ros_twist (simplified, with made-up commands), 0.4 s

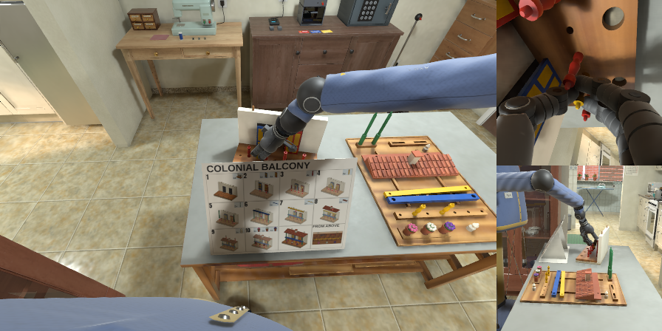R 715 217 862, 24 44 -87, -97 18 -18, 0, tips 0 -12 175, 15 2 175, -15 13 178. Base. Camera 129 27 1482, 60 25 -76, 38 -93 0

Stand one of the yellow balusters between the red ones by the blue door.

twist: {linear: {x: 0.001, y: -0.001, z: -0.004}, angular: {x: 0.00, y: 0.00, z: 0.00}}
gripper: {position: 0.000}
thumb: {thumb_x: 0.000, thumb_y: 0.000, thumb_z: 0.000}
index: {index_x: 0.000, index_y: 0.000, index_z: 0.000}
middle: {middle_x: 0.000, middle_y: 0.000, middle_z: 0.000}
cmd_vel: {linear: {x: 0.000, y: 0.000}, angular: {z: 0.000}}
